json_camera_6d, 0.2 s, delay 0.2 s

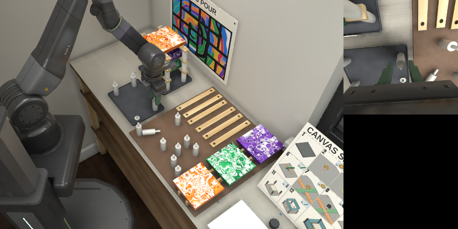R -70 -65 1394, 0 63 78, 58 64 -51, 35. Base. Camera 1919, 0 -63 -78
{"arm": {"position": [-0.070, -0.065, 1.394], "rotation": [0.813, -0.451, 0.368, 0.582, 0.635, -0.508], "gripper": 0.035}, "base": [0.000, 0.000, 0.000]}

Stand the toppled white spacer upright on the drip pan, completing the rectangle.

{"arm": {"position": [-0.068, -0.082, 1.350], "rotation": [0.857, -0.237, 0.458, 0.474, 0.714, -0.516], "gripper": 0.035}, "base": [0.000, 0.000, 0.000]}
